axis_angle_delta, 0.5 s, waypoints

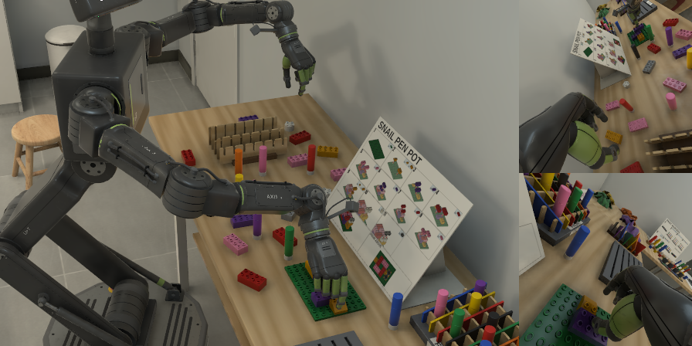R 607 -411 47, 5 -13 -99, 39 -91 14, 26, tips 15 19 124, 15 75 125, 6 43 73, -10 41 63, -21 39 57. L 501 281 223, -1 0 -100, -64 77 1, 26, tips 15 -18 124, 15 -75 125, 6 -44 74, -10 -40 66, -21 -39 59. Base. Camera 493 -1613 1143, -4 84 -54, 100 6 2

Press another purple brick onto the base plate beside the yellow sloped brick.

right position: -0.3 0.1 -1.9; rotation: 0.03 0.99 -0.12 0.1; gripper: 2.7; thumb: 0.0 -0.1 0.1; index: 0.0 0.0 0.0; middle: 0.0 0.0 0.0; ring: 0.0 -0.1 0.3; little: 0.0 0.0 0.2
left position: -0.1 0.1 0.1; gripper: 2.7; thumb: 0.0 0.0 0.0; index: 0.0 0.0 0.0; middle: 0.0 0.0 0.0; ring: 0.0 0.0 0.0; little: 0.0 0.0 0.0
base: 0.0 0.0 0.0
